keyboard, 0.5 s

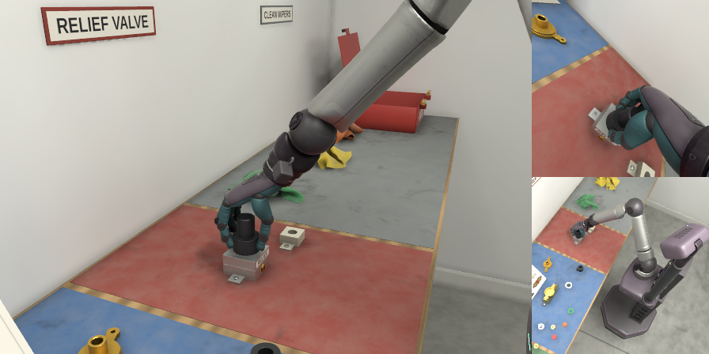R -36 400 734, 0 100 -1, -97 1 25, 40, tips 16 19 124, 22 73 125, 3 75 125, -13 67 121, -28 70 109. Camera 461, 0 35 94, 100 0 0

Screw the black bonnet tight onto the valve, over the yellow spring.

> a1 w1 e29 l1 x15
